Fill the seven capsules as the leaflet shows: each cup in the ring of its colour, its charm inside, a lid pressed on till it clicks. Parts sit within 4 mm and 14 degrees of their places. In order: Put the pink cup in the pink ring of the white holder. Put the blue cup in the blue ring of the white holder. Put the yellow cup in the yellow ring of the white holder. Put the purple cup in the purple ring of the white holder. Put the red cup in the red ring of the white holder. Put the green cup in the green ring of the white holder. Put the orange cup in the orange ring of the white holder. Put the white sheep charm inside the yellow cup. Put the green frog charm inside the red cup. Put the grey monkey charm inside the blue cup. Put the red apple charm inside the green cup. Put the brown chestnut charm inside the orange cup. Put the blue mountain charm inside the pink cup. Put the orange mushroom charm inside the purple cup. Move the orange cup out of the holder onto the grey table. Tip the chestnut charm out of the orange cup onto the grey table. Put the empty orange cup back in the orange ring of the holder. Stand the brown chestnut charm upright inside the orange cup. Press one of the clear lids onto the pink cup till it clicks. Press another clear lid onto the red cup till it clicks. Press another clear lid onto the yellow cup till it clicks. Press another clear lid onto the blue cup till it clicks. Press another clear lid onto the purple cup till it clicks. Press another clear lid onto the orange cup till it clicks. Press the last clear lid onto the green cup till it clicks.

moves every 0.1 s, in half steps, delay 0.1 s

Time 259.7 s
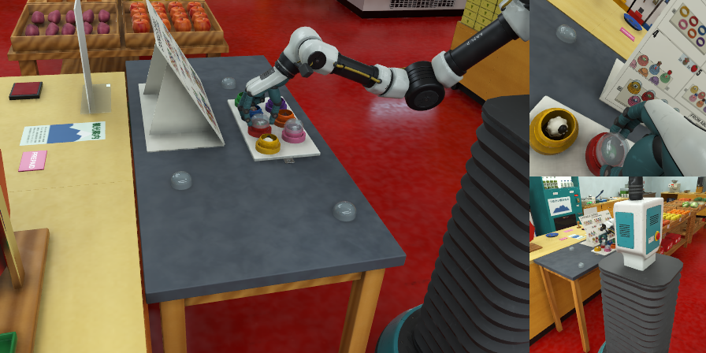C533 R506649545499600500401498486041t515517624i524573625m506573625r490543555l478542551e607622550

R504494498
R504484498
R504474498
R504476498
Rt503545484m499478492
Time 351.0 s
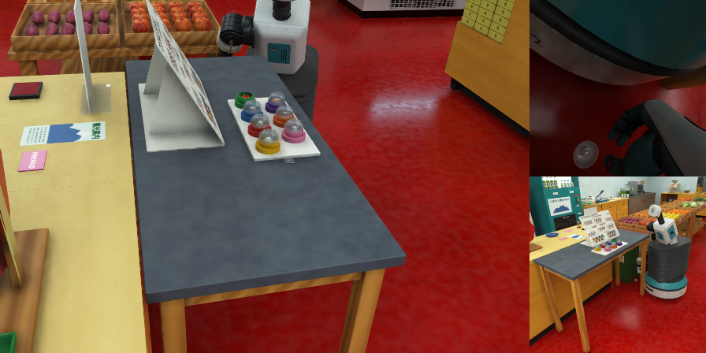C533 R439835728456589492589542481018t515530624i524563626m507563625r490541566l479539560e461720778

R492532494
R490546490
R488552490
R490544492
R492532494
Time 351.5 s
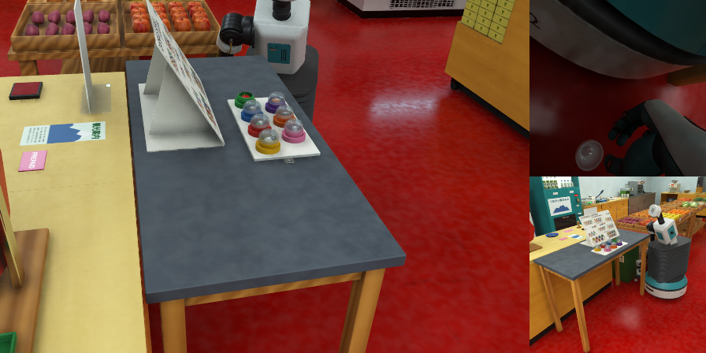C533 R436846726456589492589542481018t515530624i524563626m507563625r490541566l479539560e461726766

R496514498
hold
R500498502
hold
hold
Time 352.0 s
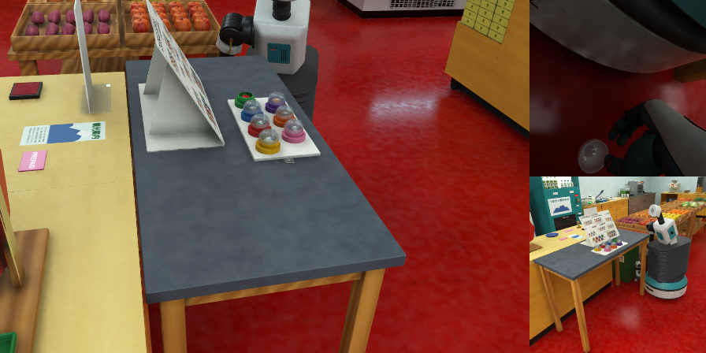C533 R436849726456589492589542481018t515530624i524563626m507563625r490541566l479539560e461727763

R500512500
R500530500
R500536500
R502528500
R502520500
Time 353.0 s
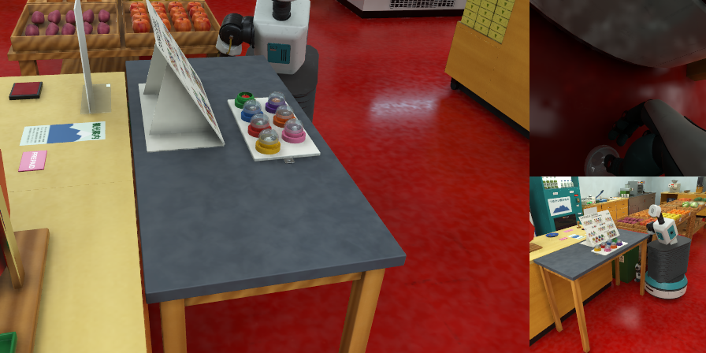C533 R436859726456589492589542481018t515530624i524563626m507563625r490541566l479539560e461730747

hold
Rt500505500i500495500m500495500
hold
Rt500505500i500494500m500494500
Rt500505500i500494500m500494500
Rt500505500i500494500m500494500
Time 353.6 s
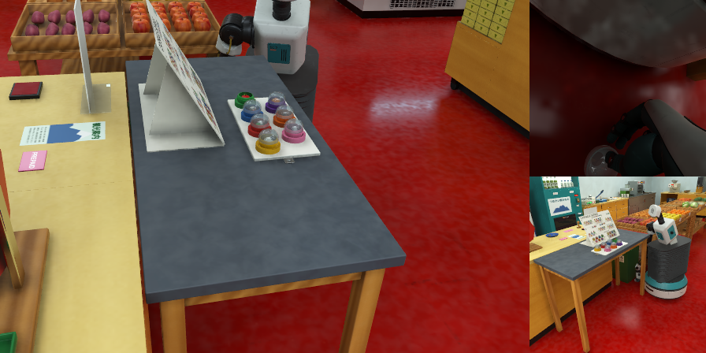C533 R436859726456589492589542481006t515536625i524557626m507556626r490541566l479539560e461730747

Rt500505500i500494500m500494500
Rt500505500
Rt500504498i499497498m499498498r500500499
Rt501508497i498496498m499497497r500500497l500500498
Rt501512495i498495497m499495496
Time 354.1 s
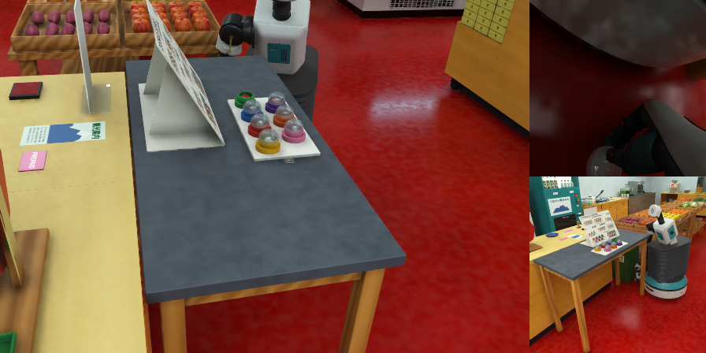C533 R436859726456589492589542481000t515539624i524552625m506553625r490541565l479539559e461730747

Rt501511496r500500497l500500497
Rr500500497
Rr500500497l501500498
Rr500500497l501501498
hold
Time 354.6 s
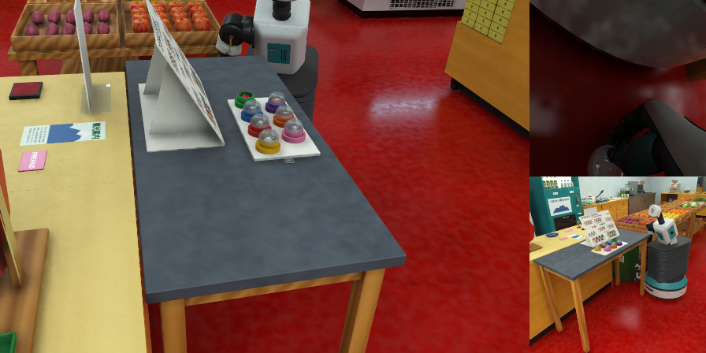C533 R436859726456589492589542481000t515541624i524552625m506552625r490541560l479540555e461730747

Rr500500497l500500498
hold
Rr500501497l500500498
R500486500
R500476500
R500470502r499501499l500501499
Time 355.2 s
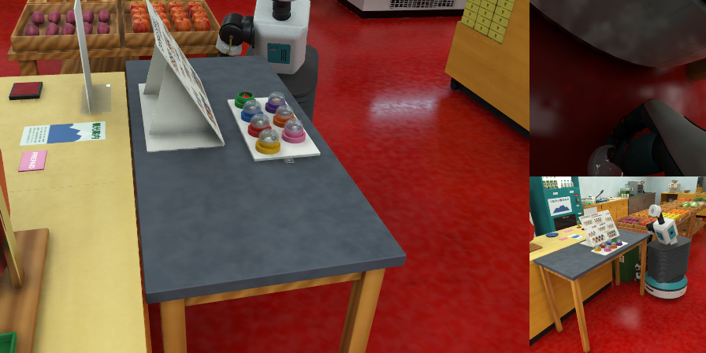C533 R436857726456589492589542481000t515541624i524552625m506552625r491541557l479540552e461730751

R502468500
R504456502
R508442502
R510430504
R510424502
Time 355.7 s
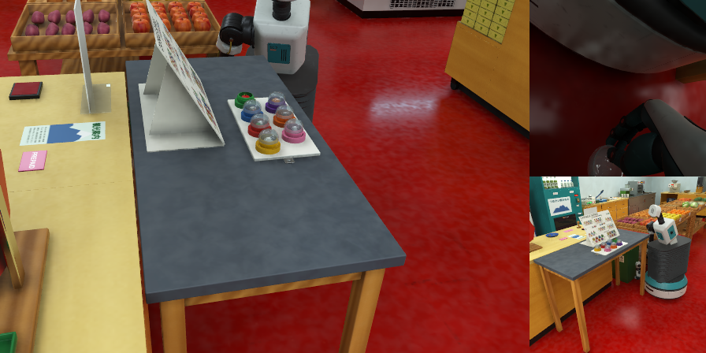C533 R437847726456589492589542481000t515541624i524552625m506552625r490542556l478541552e461725768

R508420502
R508424502
R508438502
R506454502
R504472500
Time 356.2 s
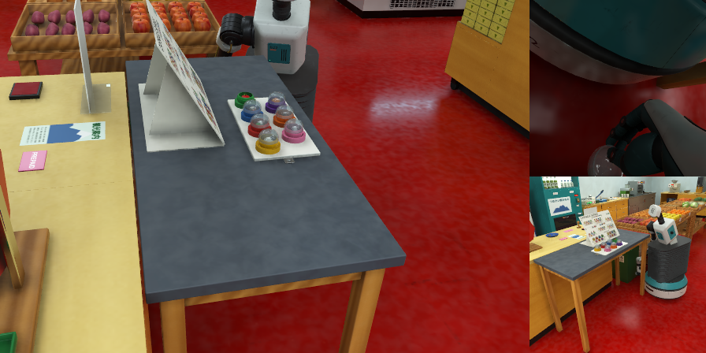C533 R439829727456589492589542481000t515541624i524552625m506552625r490542556l478541552e459717782

hold
hold
hold
hold
B500501500
Rt500510496m500495498r500501499l500501499 B498509500
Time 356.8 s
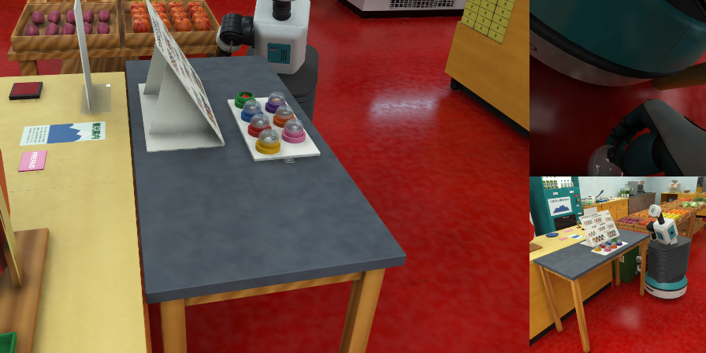C533 R439827727456589492589542481000t515541624i524552625m506552625r490542556l478541552e459716783

B495522500
B491537500
B489549500
B488555500
B488554500
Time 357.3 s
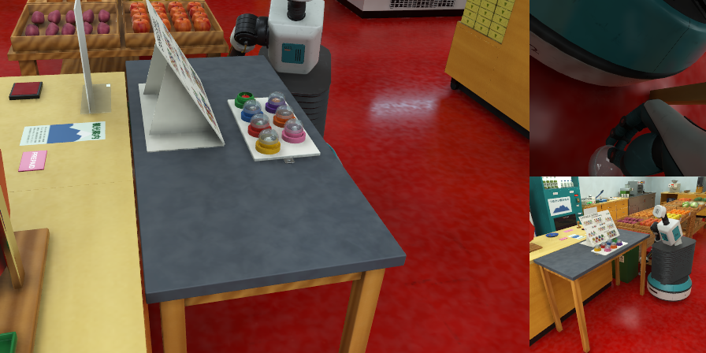C533 R460827729456589492589542481000t515541624i524552625m506553625r490543555l478542551e480716786

B489548500
B492538500
B495524500
B498509500
B502504497
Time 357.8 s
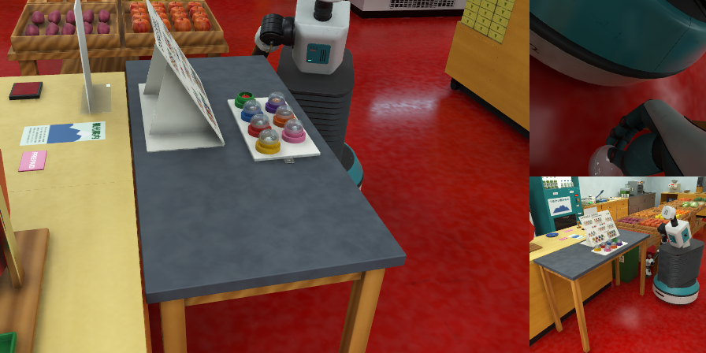C533 R477827731455589492589543481000t515541624i524552625m506553625r490543555l478542551e497716787

B505508492
B509515487
B512522482
B515527478
B518532474
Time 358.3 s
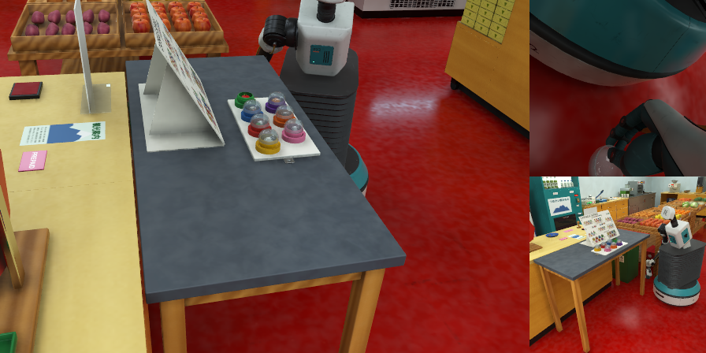C533 R483827730455589494588542477000t515541624i524552625m506553625r490543555l478542551e506716785

B521537469
B524542465
B526546462
B529549459
B532553455
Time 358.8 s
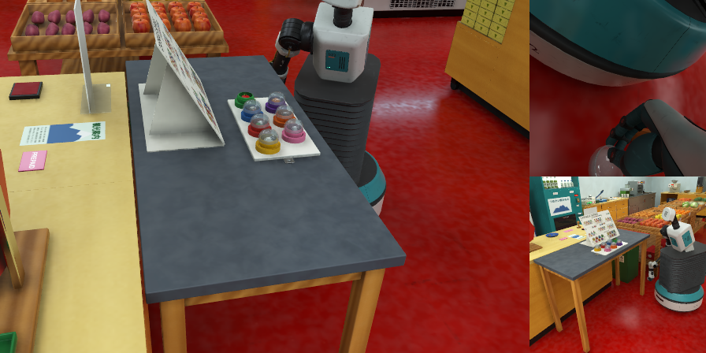C533 R499827725455589500584542465000t515541624i524552625m506553625r490543555l478542551e529716777

B533556453
B535559450
B537561448
B538563447
B538563447
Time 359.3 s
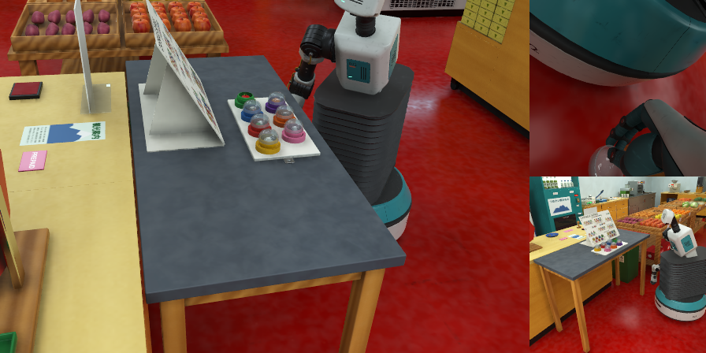C533 R520827715456589508576542451000t515541624i524552625m506553625r490543555l478542551e559716760

B539565445
B539565445
B538564446
Rt500509497m499494497 B537562447
B537562447
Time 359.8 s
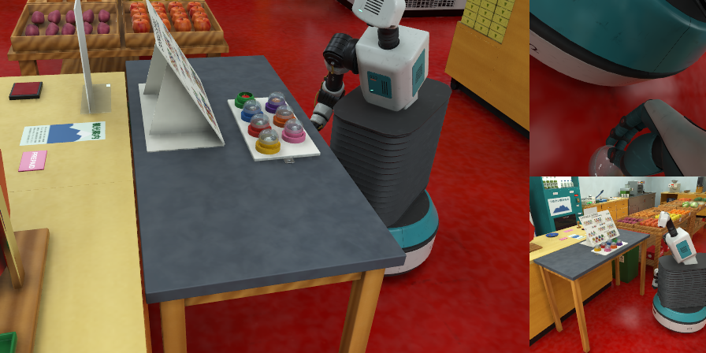C533 R541827700458589517565542437000t515541624i524552625m506553625r490543555l478542551e588716737

B536560449
B535558451
B533555454
B530552457
B528548459
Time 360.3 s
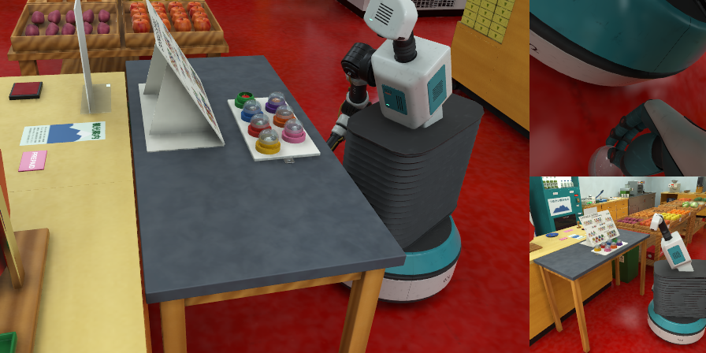C533 R556827683462589524553542426000t514540624i524552625m505552625r490543555l478542551e609716711

B526544463
B523540466
B520535471
B517530475
B514525479
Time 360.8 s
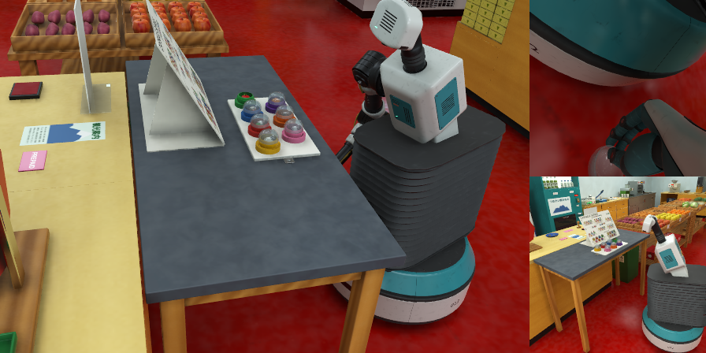C533 R564827671465589528543542420000t514540624i524552625m505552625r490543555l478542551e620716692

B510519484
B507514489
B504508494
hold
hold
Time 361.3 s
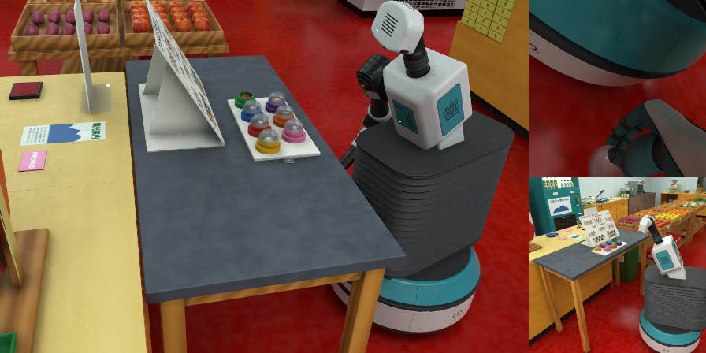C533 R567827667466589530540542419000t514540624i524552625m505552625r490543555l478542551e623716686

hold
R500496500
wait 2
R500496500
R498490498
R498482498e500488498
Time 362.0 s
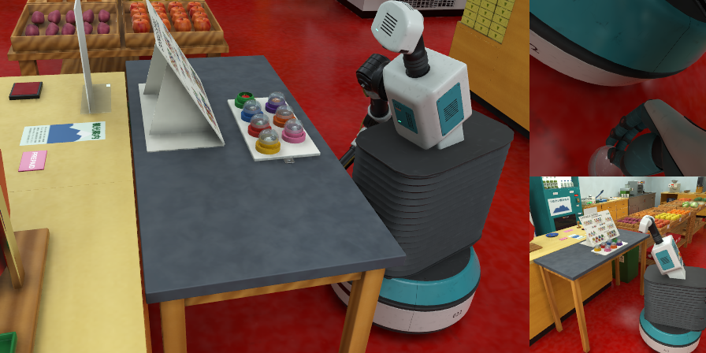C533 R566827667466589529541542419000t514540624i524552625m505552625r490543555l478542551e623716686

R496472498500500502500e500478496
R496464498e500468492
R500460498e500464492
R500452498500500500500e500458496
R498444498e504454500
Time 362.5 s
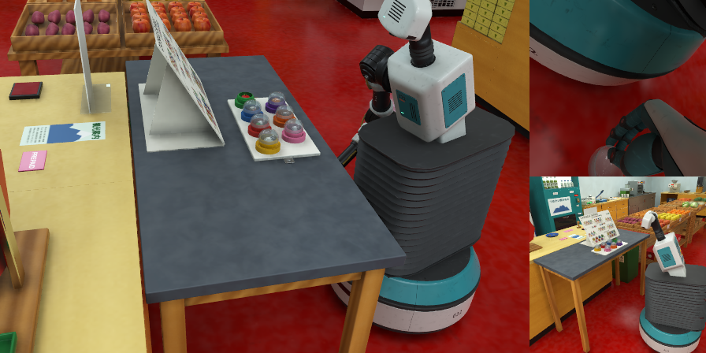C533 R565819666465589529540542419000t514540624i524552625m505552625r490543555l478542551e624708685

R500444500500500500500e504454502
R500450500e502456498
R500452500e502456496
R500456500e500458494
R502456500500500500500e500458494
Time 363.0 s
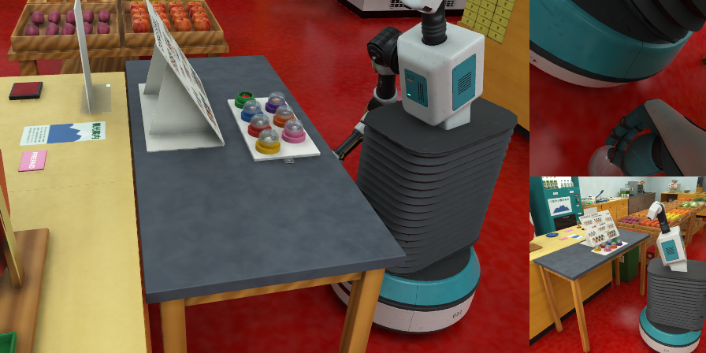C533 R565806666465589529540542419000t514540624i524552625m505552625r490543555l478542551e624697685

R502454500e500456496
R502452500e502456496
R502452500e500456496
R502452500e500456496
R502454500e500456494
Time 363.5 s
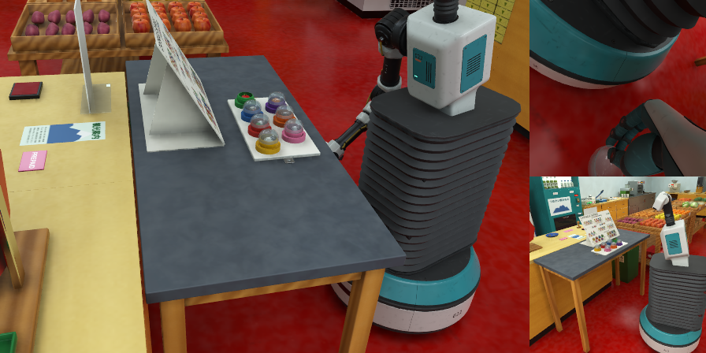C533 R565795666465589529540542418000t514540624i524552625m505552625r490543555l478542551e625685684

R502454500e500456496
R500454500e500456496
R500456500e498458496
R502454500e500458498
R502454500e500458498
